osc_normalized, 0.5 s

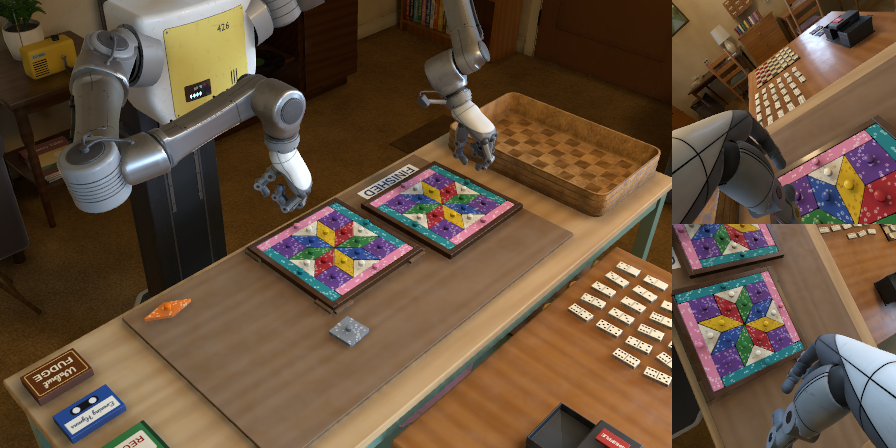R 486 -130 223, -51 -29 -81, 70 40 -59, 11, tips 17 31 122, 18 70 124, 7 47 80, -11 43 71. L 617 369 142, 0 0 -100, -100 -9 0, 11, tips 17 -32 122, 18 -70 124, 7 -47 80, -11 -44 71. Base. Camera 1460 -905 1092, -57 56 -60, 70 71 0

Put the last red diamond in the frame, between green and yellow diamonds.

done
